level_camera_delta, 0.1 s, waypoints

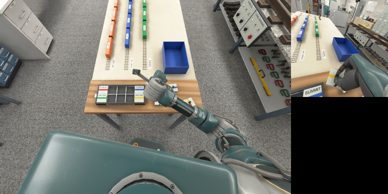R 37 573 356, -25 93 28, 59 -8 80, 2, tips 15 34 125, 16 59 126, 6 43 70, -10 41 63, -21 39 56. Base. Head 11 66. Camera 676, 0 91 41, 100 0 0

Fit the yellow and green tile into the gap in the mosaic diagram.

R414499489501467501498t500504500i500497499m500500500r500500500l501500501 B500500500 E500499
